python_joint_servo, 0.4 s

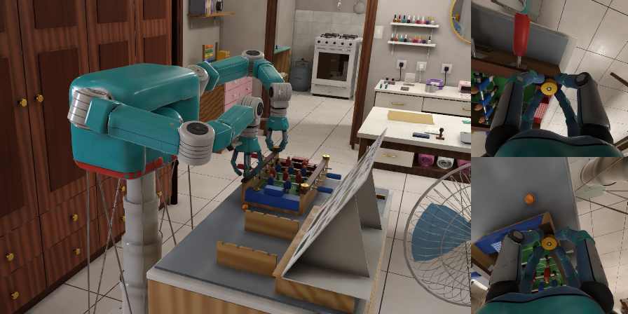R joints 81 8 -64 87 -103 100 152, 370 68 112, 1 0 -100, -49 87 -1, 29, tips 0 -21 123, 20 0 123, 0 22 123, -22 0 124. L joints 61 91 -66 126 -88 79 -155, 348 378 106, -1 1 -100, -91 42 1, 27, tips 0 20 122, 20 0 123, 0 -21 122, -20 0 122. Torso joints 489. Base. Camera 963 -1267 675, -41 85 -33, 90 44 4
right.servo_j([1.412, 0.144, -1.110, 1.525, -1.804, 1.746, 2.653])
right.gripper.move(0.029)
right.move_thumb(0.000, -0.021, 0.123)
right.move_index(0.020, 0.000, 0.123)
right.move_middle(0.000, 0.022, 0.123)
right.move_ring(-0.022, 0.000, 0.124)
left.servo_j([1.069, 1.591, -1.151, 2.202, -1.533, 1.371, -2.707])
left.gripper.move(0.027)
left.move_thumb(0.000, 0.020, 0.122)
left.move_index(0.020, 0.000, 0.123)
left.move_middle(0.000, -0.021, 0.122)
left.move_ring(-0.020, 0.000, 0.122)
torso.move(0.489)
base.move(0.000, 0.000, 0.000)

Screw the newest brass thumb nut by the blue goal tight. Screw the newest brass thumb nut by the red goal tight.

right.servo_j([1.449, 0.158, -1.150, 1.523, -1.761, 1.706, 2.058])
right.gripper.move(0.031)
right.move_index(0.021, 0.000, 0.123)
right.move_ring(-0.022, 0.000, 0.123)
left.servo_j([1.067, 1.595, -1.147, 2.209, -1.539, 1.368, -2.097])
left.gripper.move(0.030)
left.move_thumb(0.000, 0.021, 0.123)
left.move_index(0.021, 0.000, 0.123)
left.move_middle(0.000, -0.022, 0.123)
left.move_ring(-0.022, 0.000, 0.123)
